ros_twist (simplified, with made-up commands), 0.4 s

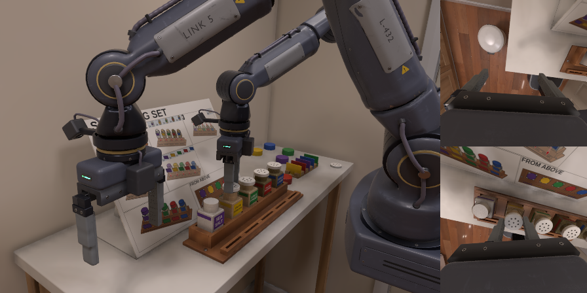R 421 177 113, 0 0 -100, 29 -96 0, 40. L 398 515 157, 0 0 -100, 0 -100 0, 110. Base. Camera 59 808 427, 51 -81 -29, -84 -54 3

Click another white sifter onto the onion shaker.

right_twist: {linear: {x: -0.001, y: 0.000, z: -0.025}, angular: {x: 0.00, y: 0.00, z: 0.00}}
right_gripper: {position: 0.030}
left_twist: {linear: {x: 0.000, y: 0.000, z: 0.000}, angular: {x: 0.00, y: 0.00, z: 0.00}}
left_gripper: {position: 0.110}
cmd_vel: {linear: {x: 0.000, y: 0.000}, angular: {z: 0.000}}
